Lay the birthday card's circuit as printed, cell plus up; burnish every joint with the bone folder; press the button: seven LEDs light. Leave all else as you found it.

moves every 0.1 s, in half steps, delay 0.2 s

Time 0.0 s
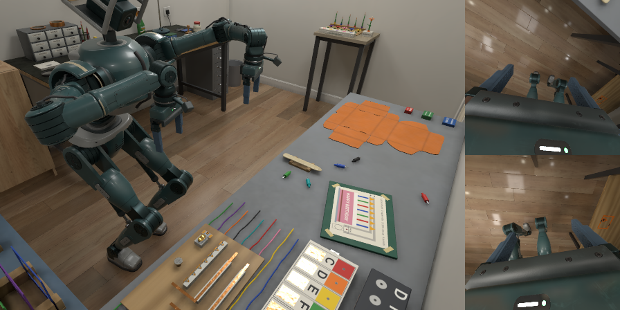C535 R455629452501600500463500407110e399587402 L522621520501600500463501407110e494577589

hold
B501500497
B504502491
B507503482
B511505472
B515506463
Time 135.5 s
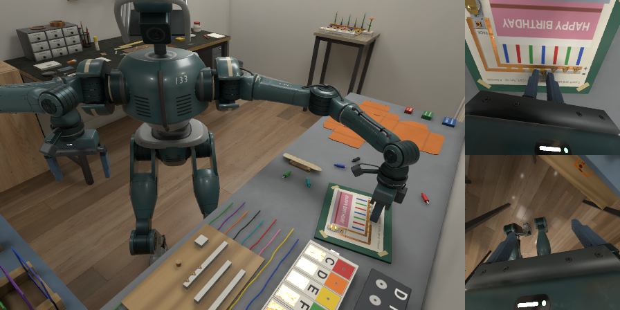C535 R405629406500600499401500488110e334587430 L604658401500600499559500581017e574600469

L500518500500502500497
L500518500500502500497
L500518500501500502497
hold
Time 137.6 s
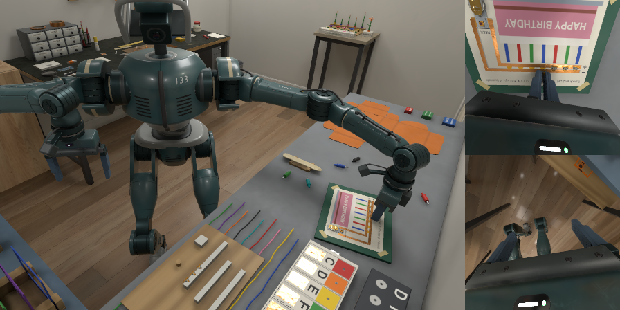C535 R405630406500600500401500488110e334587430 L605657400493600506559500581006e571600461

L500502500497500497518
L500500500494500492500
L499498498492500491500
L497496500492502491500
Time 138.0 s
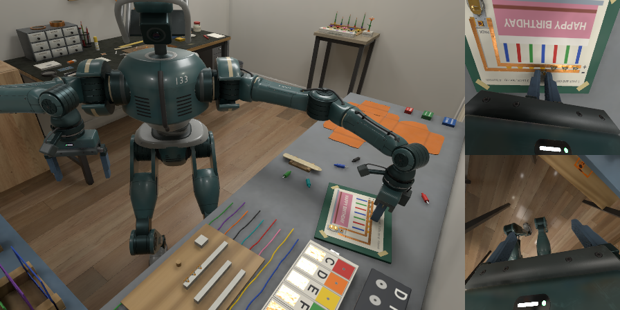C535 R405629406500600500401500488110e334587430 L605657400494600505559500581015e571600462

hold
L500498500499500498500
hold
hold
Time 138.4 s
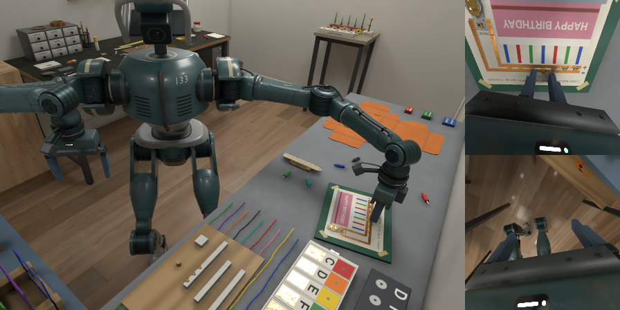C535 R405629406500600500401500488110e334587430 L604657400500600500560500580024e574600468

hold
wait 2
L502504499
L502508499
L502510499
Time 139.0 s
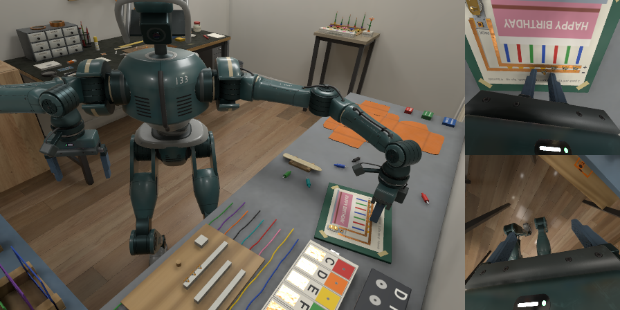C535 R405629406500600500401500488110e334587430 L605657400500600501559500581024e574600468

L500510500
L500512500
L500516500
hold
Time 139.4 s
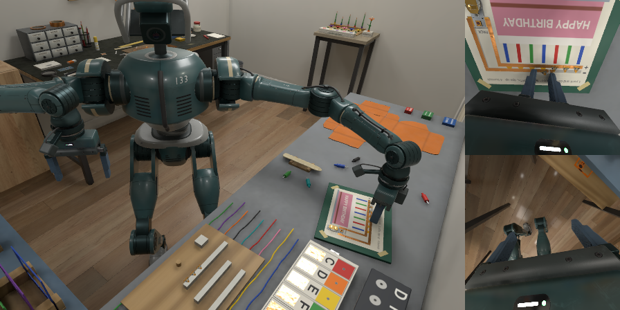C535 R405629406500600500401500488110e334587430 L605658400500600500559500581024e574600468

L501516502500500500496
hold
hold
L500516500503500500496
hold
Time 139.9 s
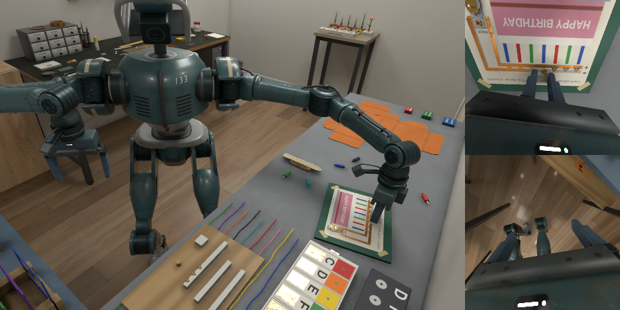C535 R405630406500600499401500488110e334587430 L605658400500600500559500581021e574600468

L500516500501500502496
L501516502500500500496
L501516502502500499496
hold
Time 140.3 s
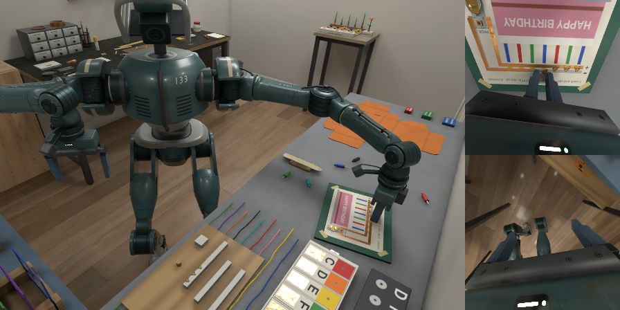C535 R405630406500600500401500488110e334587430 L605658400500600500559500581013e574600468

L500516500501500502497
hold
L498516501501500502497
hold
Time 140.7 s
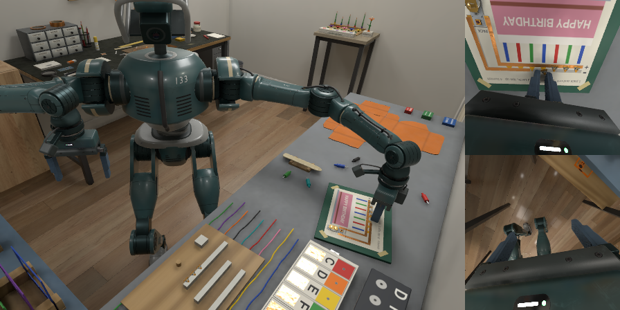C535 R405629406500600499401500488110e334587430 L605658400500600500559500581011e574600468

hold
hold
hold
L500514503473500521500
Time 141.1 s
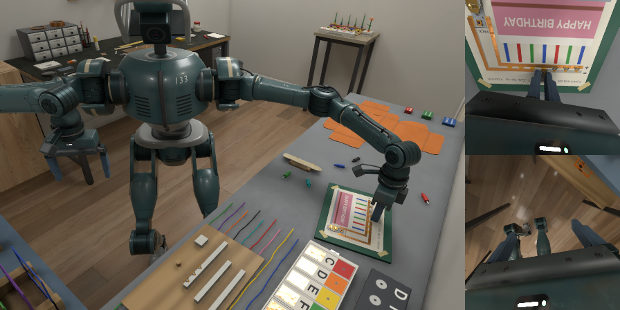C535 R405629406500600499401500488110e334587430 L605658400500600500559500581009e574600468

L501510502450500537500
L505510506461500528500
hold
L504516505500500503500
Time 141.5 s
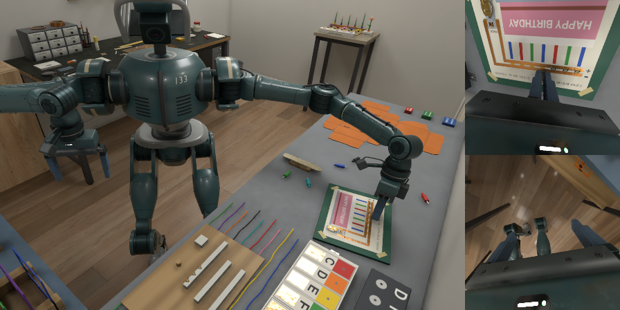C535 R405629406501600499401500488110e334587430 L604657400484596478557527578005e576602475

hold
hold
L502502499500500500500
hold
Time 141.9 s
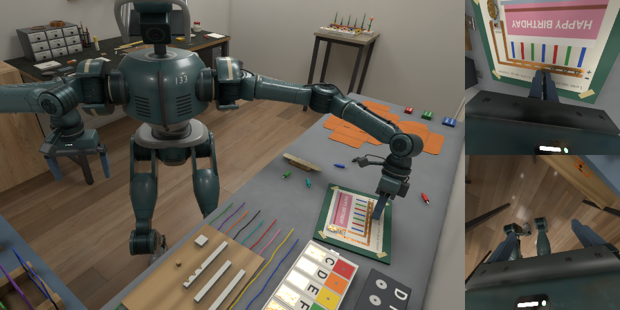C535 R405629406500600500401500488110e334587430 L604657400481595475556532576005e577602478

hold
hold
hold
L501498502502496499532
L500492500502490499500
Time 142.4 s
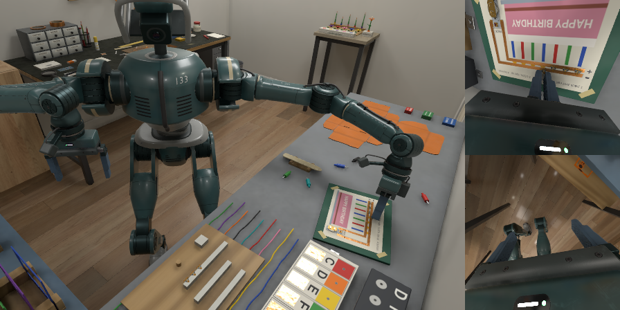C535 R405629406500600500401500488110e334587430 L604657400481595474556532576006e577602478

L500494500504480499500
L499496498506472498500
L499500498507466497500
L500502500507464497500
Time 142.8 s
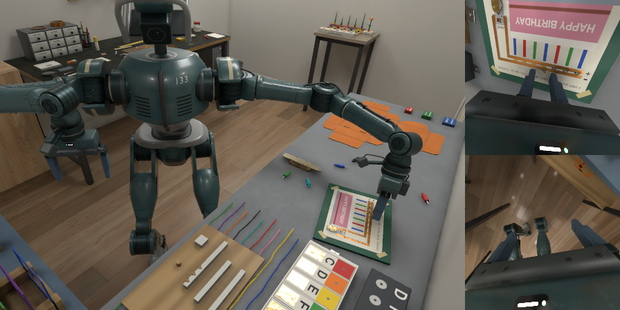C535 R405629406500600500401500488110e334587430 L604656400485596475548529582033e578602479

L500502500507462497500
L500500497507462497500
L499500498509462498500
L499502498510462500500
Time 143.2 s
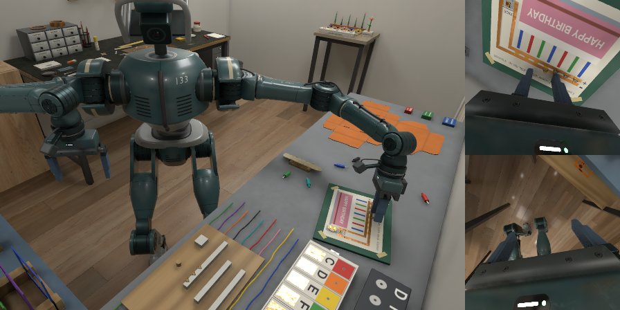C535 R405629406500600500401500488110e334587430 L604656399494597477525524594038e578601481

L499502498510462500500
L499500498510462500500
L499500498508462501500
L499502498508462501500
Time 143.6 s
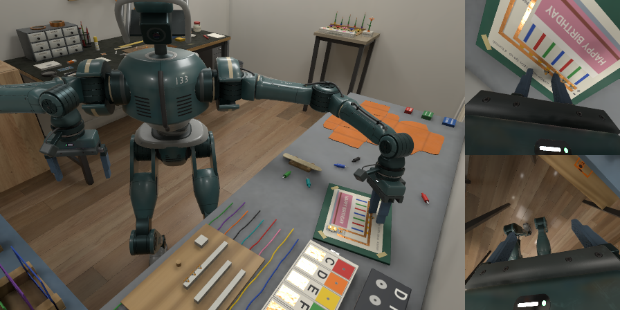C535 R405629406500600500401500488110e334587430 L604656399500599483498517599038e577601479

L499502498508462501500
Re500500500 L499500498508462501500e494492479
L502500499507460502500
L499500498508462504500
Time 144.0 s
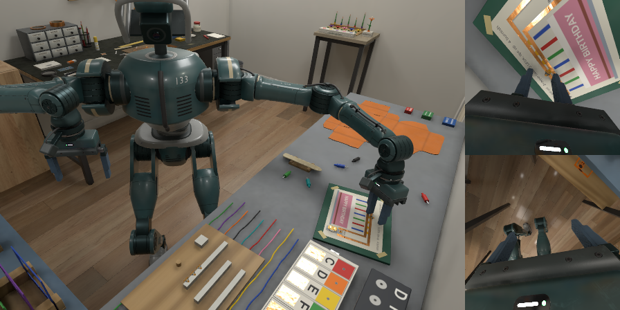C535 R405629406500600500401500488110e334587430 L604656399503599490470511595038e576601475

L499502498509462505500
L499502498508464504500
L499502498505466503500
L499500498505470503500
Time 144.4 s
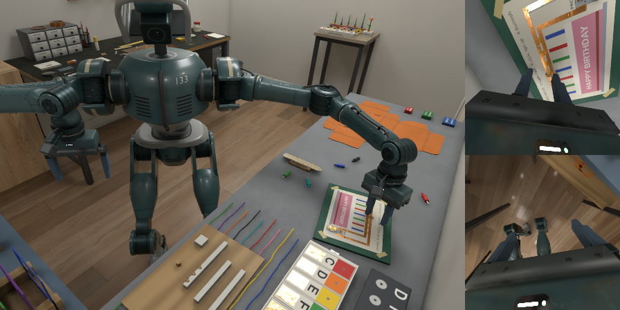C535 R405629406500600500401500488110e334587430 L604656398503600497445504583038e575600470

L500500500504476505500
L499500498503484503500
hold
hold
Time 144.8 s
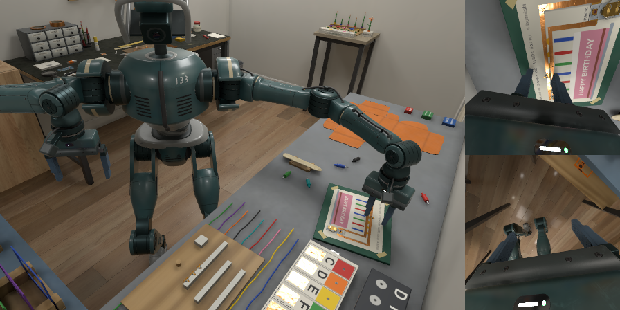C535 R405630406500600500401500488110e334587430 L604656398500600500429500570038e573600467

hold
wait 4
L502506499
L502510499
L500512500
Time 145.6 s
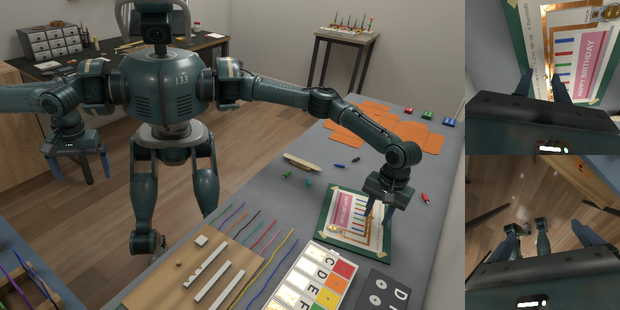C535 R405629406500600500401500488110e334587430 L604656398500600501428500569038e573600466

L500512500
L500514500
L500520500500498500500
hold
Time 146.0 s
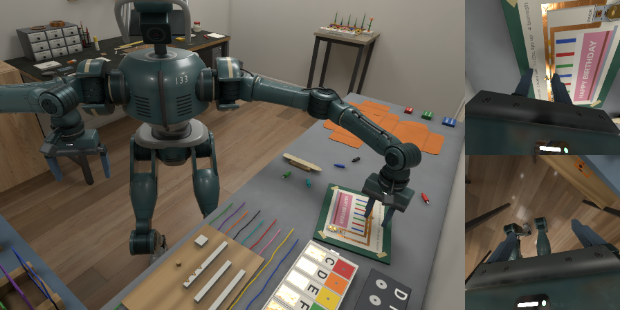C535 R405629406500600499401500488110e334587430 L604658398500600500428500569038e573601466

L500520500501500502495
hold
hold
hold
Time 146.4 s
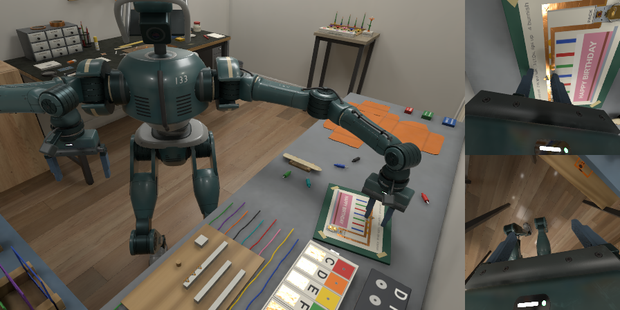C535 R405630406501600499401500488110e334587430 L604658398500600500427500569035e573601466

hold
hold
hold
hold
hold
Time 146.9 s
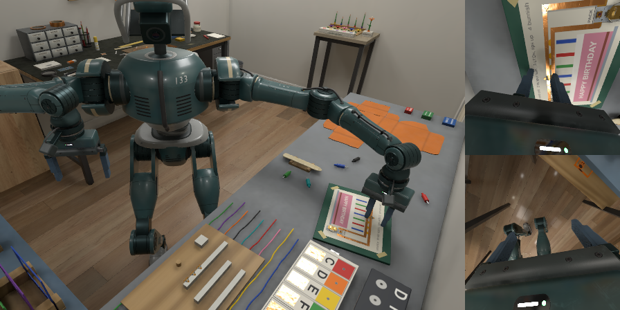C535 R405630406501600499401500488110e334587430 L604658398500600500427500569035e573601466

hold
hold
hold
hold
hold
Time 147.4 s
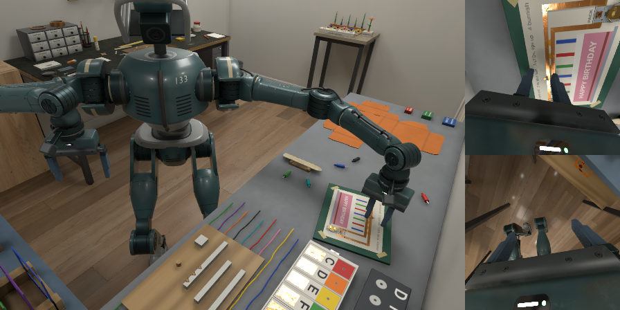C535 R405629406501600499401500488110e334587430 L604658398500600500427500569035e573601466

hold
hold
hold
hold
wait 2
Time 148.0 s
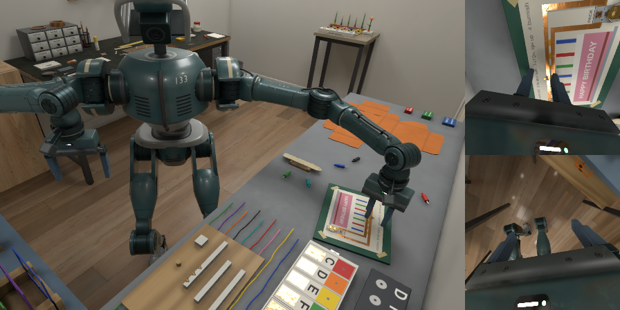C535 R405629406501600499401500488110e334587430 L604658398500600500427500569035e573601466

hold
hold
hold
L500520500500500500494
hold
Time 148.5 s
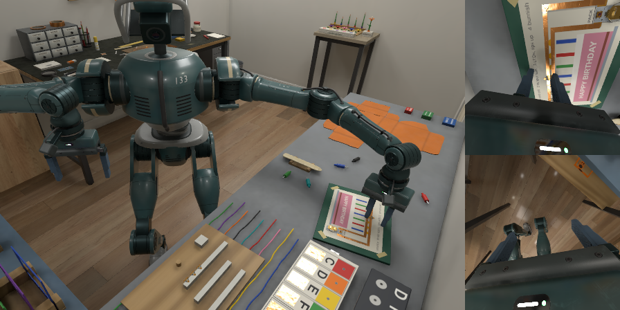C535 R405629406501600499401500488110e334587430 L604658398500600500427500569035e573601466

hold
hold
hold
hold
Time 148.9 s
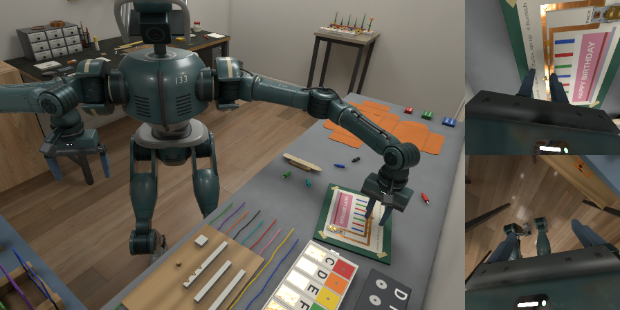C535 R405629406501600499401500488110e334587430 L603658398500600500427500569030e573601466

hold
hold
hold
hold
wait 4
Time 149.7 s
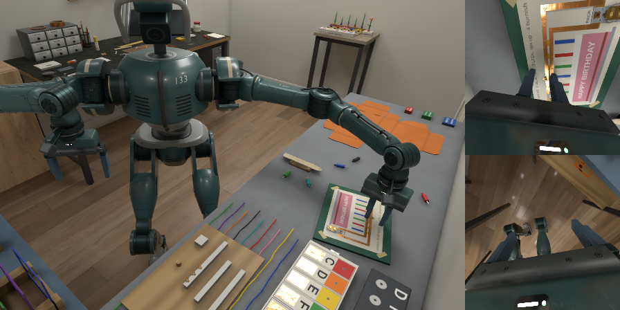C535 R405629406501600499401500488110e334587430 L603658398500600500427500569030e573601466

hold
hold
hold
hold
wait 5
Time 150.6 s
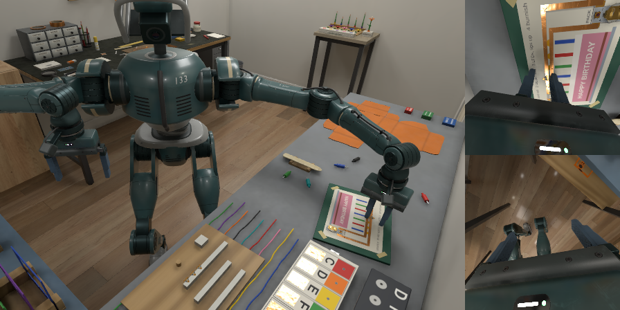C535 R405629406501600499401500488110e334587430 L603658398500600500427500569030e573601466

hold
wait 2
L504518499496502495500
L504518499492502491500
L506518501494500492500
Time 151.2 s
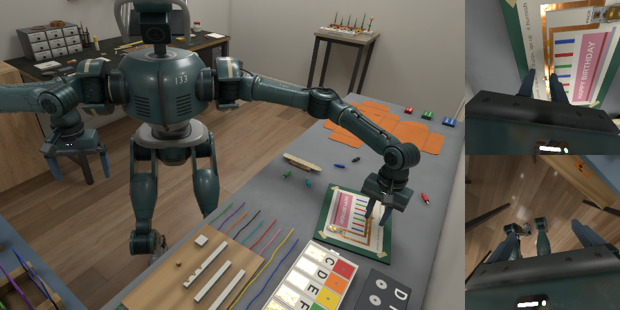C535 R405629406501600499401500488110e334587430 L603658398500600500427501569030e573601466

hold
hold
hold
hold
hold
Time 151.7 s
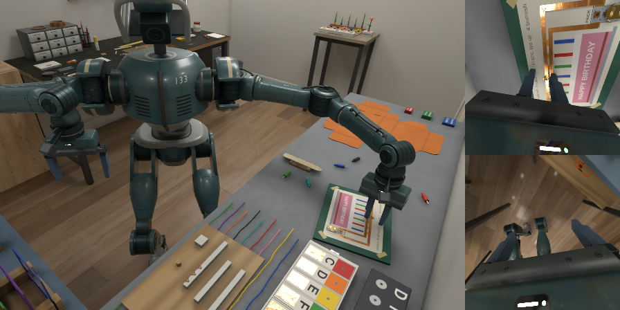C535 R405629406501600499401500488110e334587430 L603657398503600497428505569029e574601469

L506518498496500495500
L504518499495500494500
L504518499495500494500
hold
hold
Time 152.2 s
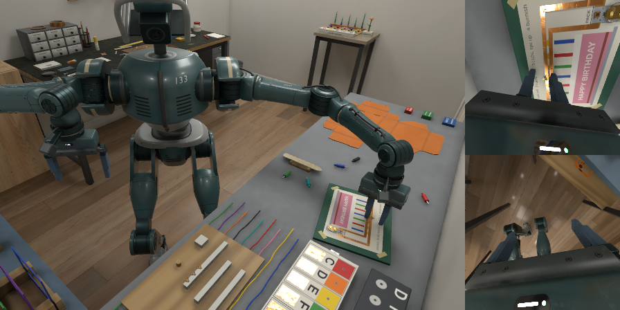C535 R405629406501600499401500488110e334587430 L603657398505600495428507569029e575601471

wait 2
L504514499
L503508500499500498509
L503502500
L500500500501500502500
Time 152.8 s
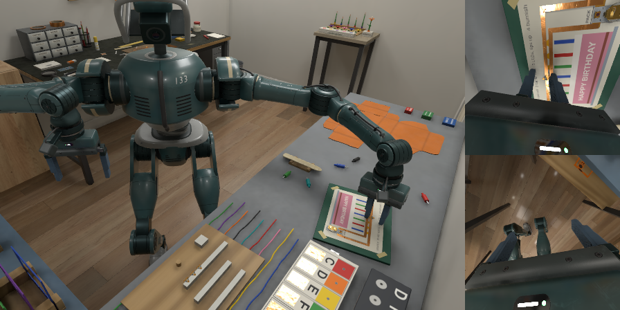C535 R405629406500600499401500488110e334587430 L603657398506600494428508569029e575601471

L502500499505500503500
L502500499508502507500
L502500499506500508500
L500500497505500506500
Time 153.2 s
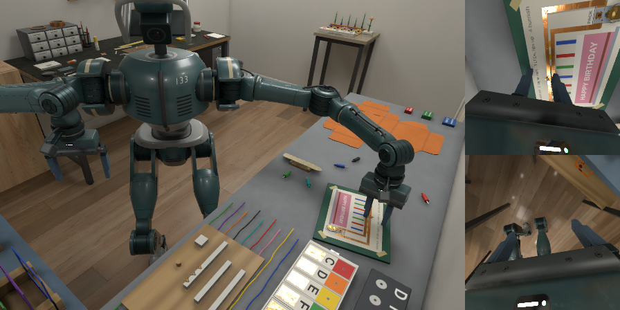C535 R405629406500600500401500488110e334587430 L604657398505600496428506569038e575601470

L500500500
hold
L501504502
L502508499
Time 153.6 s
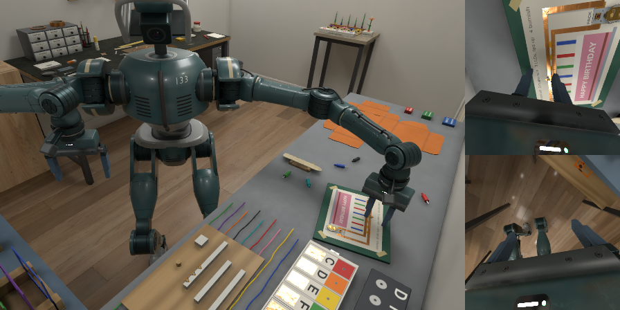C535 R405629406500600500401500488110e334587430 L604657398500600500428500569038e573601466

L500512500
L500512500
L500516500
L500518500
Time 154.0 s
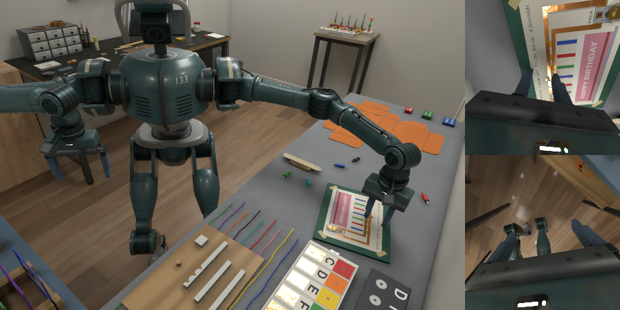C535 R405629406500600500401500488110e334587430 L604657398500600500428501569038e573601466

L500520500
hold
hold
L500520500500500500492
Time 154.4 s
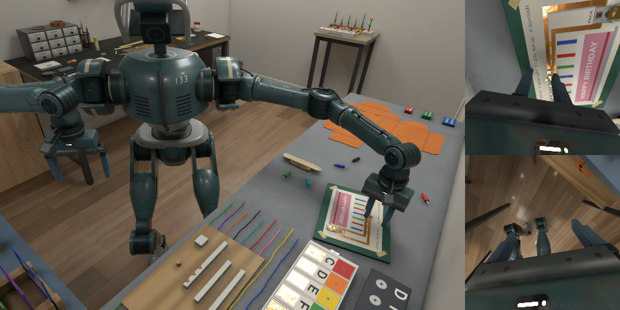C535 R405629406500600499401500488110e334587430 L604658398500600500428500569038e573602466

hold
hold
hold
hold
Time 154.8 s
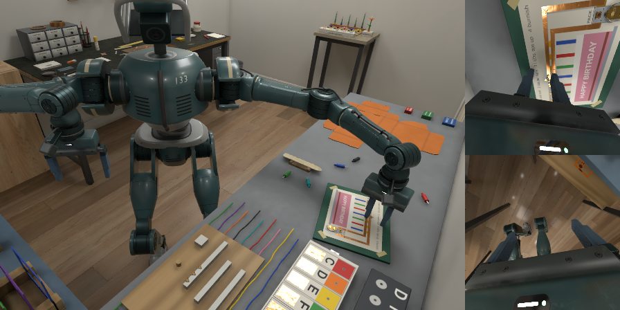C535 R405629406501600499401500488110e334587430 L604657398500600500428500569031e573602466

hold
hold
hold
hold
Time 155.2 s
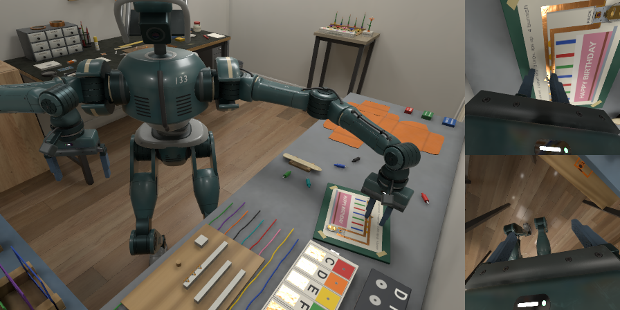C535 R405629406501600499401500488110e334587430 L604658398500600500428500569031e573602466

hold
hold
hold
Re500500500 L502502499e501492502
L499484498499500498484
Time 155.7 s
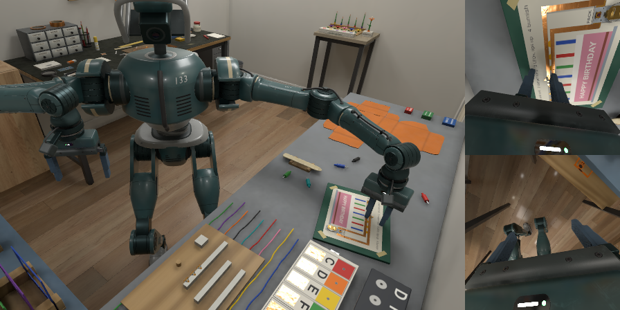C535 R405629406501600499401500488110e334587430 L604658398500600500428500569030e573602466

L486456496495500494500
L468436492491500489500
L438446480487500484500
L415468471486500483500
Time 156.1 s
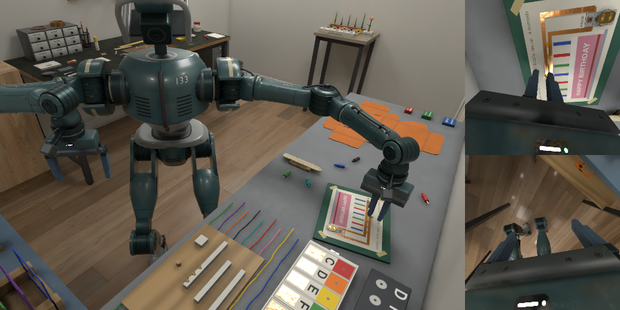C535 R405629406500600500401500488110e334587430 L602652398503600498428504569014e574599468

L400486465487500484500
L396496466489500486500e497492493
L396502466489500486500
L396502466489500486500
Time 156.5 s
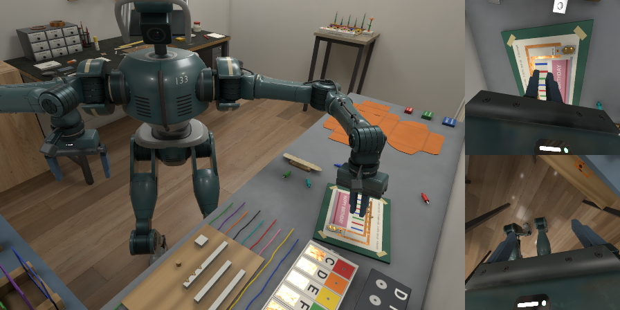C535 R405629406500600500401500488110e334587430 L584645392515598488429519568014e576597473

L396502466489500486500
L396502466489500486500
L396502466489500486500
L397502467489500486500e464492436
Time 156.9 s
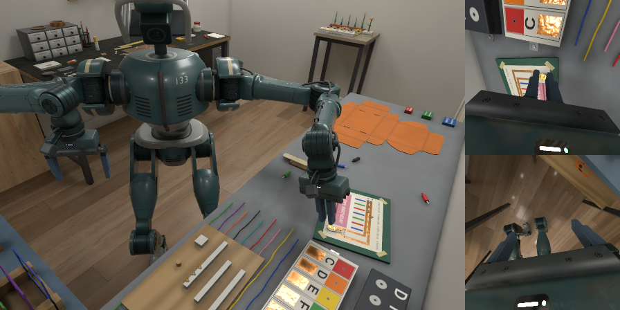C535 R405629406500600500401500488110e334587430 L561645384526594480432533565014e573597467

L396500466489498486500
L398498466489498486500
L396502466489500486500
L397502467489500486500
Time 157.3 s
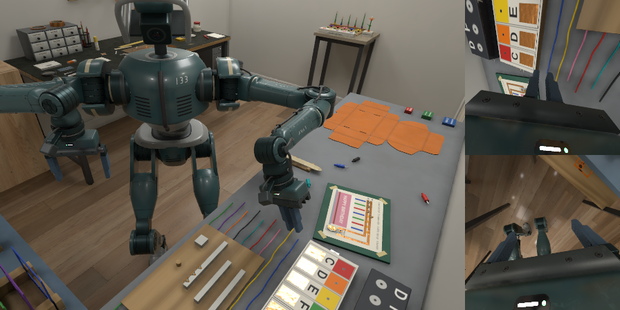C535 R405629406500600500401500488110e334587430 L539645377536589472435545562014e566595454

L397502467489500486500e425496429
L396502466487500484500e418492433
L397500467487498484500
L397500467489498486500
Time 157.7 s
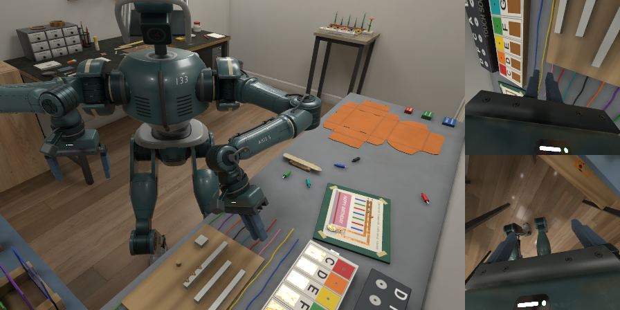C535 R405629406500600500401500488110e334587430 L517646370545582465441557557014e552595439

L397502467489500486500
L397504467487500484500
L407508470486500486500
L422514473487500487500
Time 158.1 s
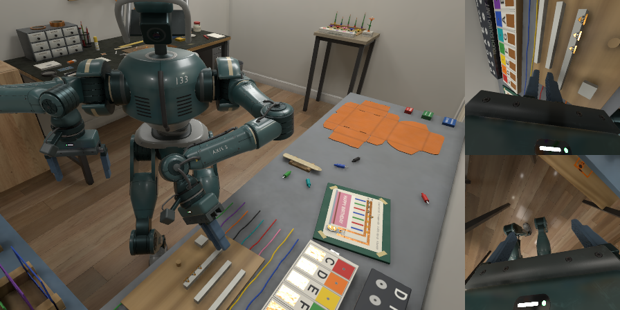C535 R405629406500600500401500488110e334587430 L495646363554573459447568551014e531596426

L448520483492500491500
L473524491495500494500e459512494
L489514496e483504498
Le494500499
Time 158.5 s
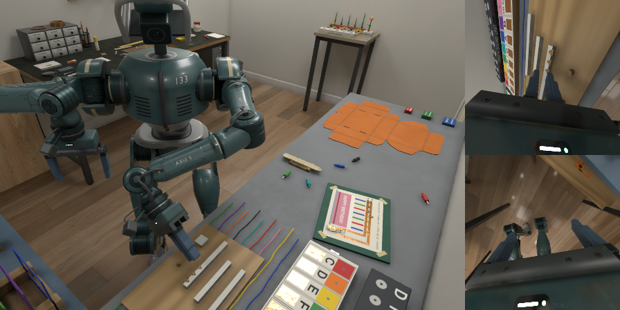C535 R405630406500600500401500488110e334587430 L481649358561565454453576545014e512600421

hold
hold
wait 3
L507510499
L514520499499500498500
